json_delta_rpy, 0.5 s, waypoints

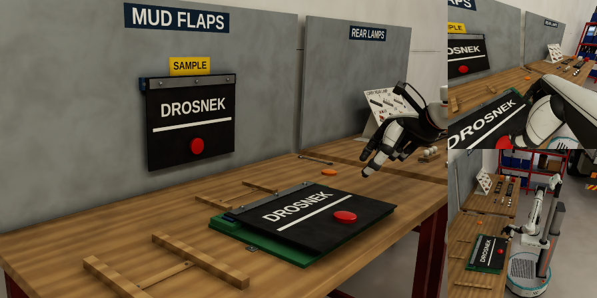R 349 330 184, 53 19 -82, 49 -86 12, 53, tips 20 16 177, 21 117 178, 9 62 105, -14 57 94, -30 56 84. Base. Camera -100 1318 460, 68 -70 -23, -71 -70 1

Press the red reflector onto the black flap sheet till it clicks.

{"arm": {"position": {"x": -6.7, "y": -6.2, "z": 22.9}, "rotation": {"roll": -0.2, "pitch": -0.2, "yaw": -0.2}, "grip": 0.38, "thumb": {"thumb_x": 0.1, "thumb_y": 0.0, "thumb_z": -0.1}, "index": {"index_x": 0.2, "index_y": -0.6, "index_z": -0.3}, "middle": {"middle_x": 0.0, "middle_y": -0.6, "middle_z": -0.7}, "ring": {"ring_x": -0.1, "ring_y": -0.1, "ring_z": -0.5}, "little": {"little_x": 0.0, "little_y": -0.1, "little_z": -0.2}}}
